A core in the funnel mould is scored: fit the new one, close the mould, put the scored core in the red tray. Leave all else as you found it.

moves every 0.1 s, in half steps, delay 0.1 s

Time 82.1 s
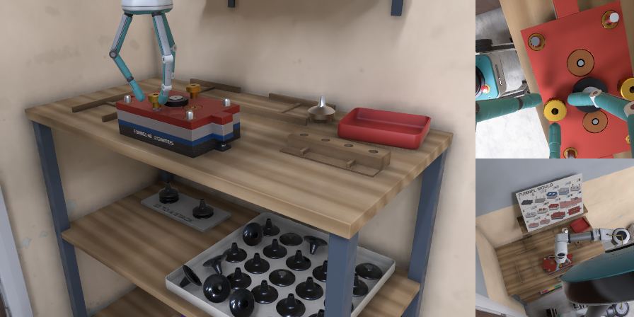C523 R462555453499600500599501487037t500475699i521513700m478513699e513466382

R498498499500636500500
R497498501500636500500
R496498500500636500500e488474501
R497498501498636499500
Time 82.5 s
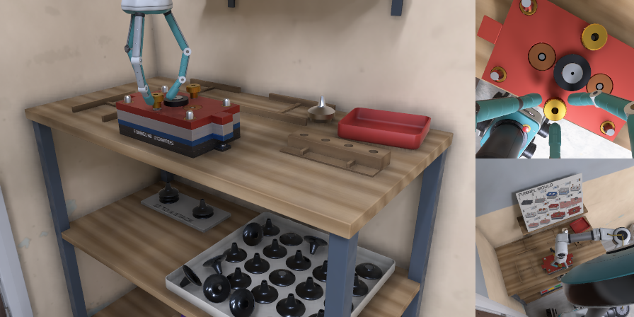C523 R462555453499600501559501419037t500475699i521513700m478513699e511461381

R497498501498636499500
R496498500500636500500e487470500
R498498499500638500500
R498496499500636500500
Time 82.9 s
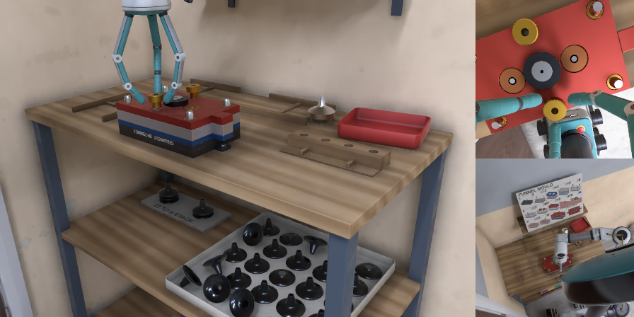C523 R462555453500600500481500402037t500475699i521513700m478513699e509455382

R497496501500636500500e482464500
R497498501500636500500
R496498500500636500500
R496498500500636500500
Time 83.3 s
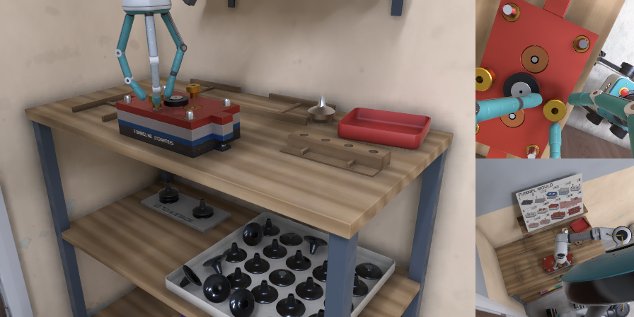C523 R462555453500600501415500447037t500475699i521513700m478513699e505449382

R498498499498636499500e475462505
R497498501498628499500
R497498501500590500500
R498498499500548500500
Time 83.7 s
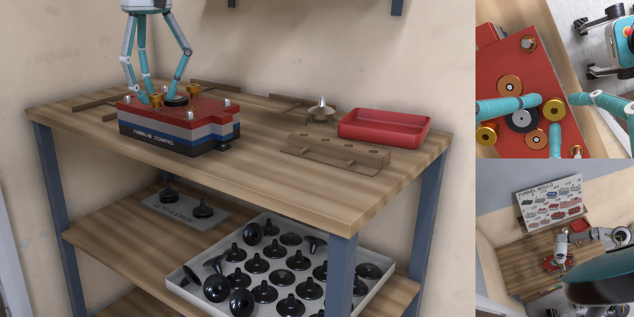C523 R462555453501600500402501518037t500475699i521513700m478513699e501442383

hold
R498498499
hold
Rt500502500i498498500m502499500
Rt500507500i496497500m507496500
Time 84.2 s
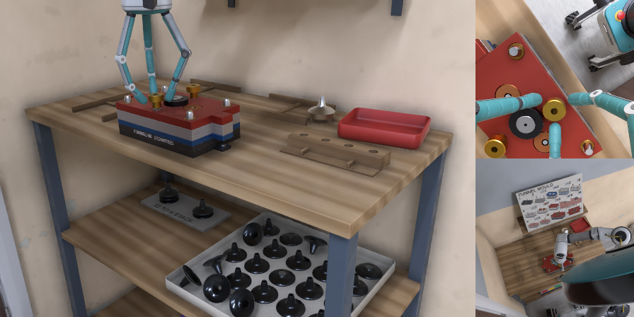C523 R462555453500600500403500525036t500476699i521513700m479513699e500442383

Rt500510500i496497500m509495500
Rt500504500i496497500m504498500
Rt500498500i496498500m499500500
Rt500502499i498499499m502498499
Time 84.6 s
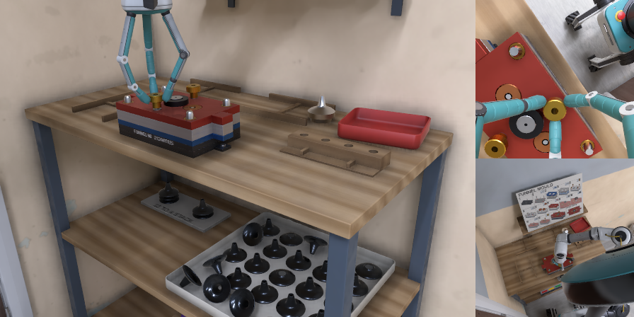C523 R462555453500600500403500525026t500480699i516509700m483510700e501442383

Rt500510497i490495496m512492496
Rt500517495i482490493m520488493
R497498501500492500500
R497498501500454500500m519489493
R497498501500410500500
R497498501500376500500e528540494
